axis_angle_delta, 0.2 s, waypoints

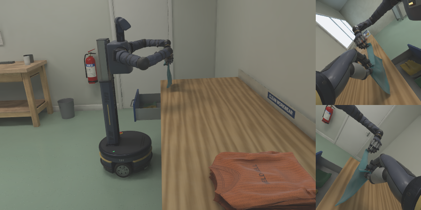R 451 -51 1049, 0 42 -91, -1 91 42, 0, tips 16 43 123, 21 57 125, 4 55 124, -13 52 121, -28 53 109. L 444 177 1049, 2 -42 -91, 0 91 -42, 3, tips 15 -40 123, 21 -59 125, 4 -57 125, -12 -53 122, -28 -55 109. Base. Camera 479 -2319 1490, -5 94 -34, 100 4 -4

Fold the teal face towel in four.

right position: -1.3 -0.4 2.2; rotation: 0.47 0.24 0.85 0.9; thumb: 0.1 1.3 -0.6; index: -0.1 -0.8 -0.4; middle: 0.0 -0.2 -0.1; ring: 0.0 0.1 0.0; little: 0.0 0.0 0.0
left position: -1.4 -0.6 2.3; rotation: -0.48 0.75 0.45 0.8; gripper: 0.0; thumb: 0.0 -0.3 -0.1; index: 0.0 0.5 -0.1; middle: 0.0 0.1 -0.1; ring: 0.0 0.0 0.0; little: 0.0 -0.1 0.0
base: 0.0 0.0 0.0
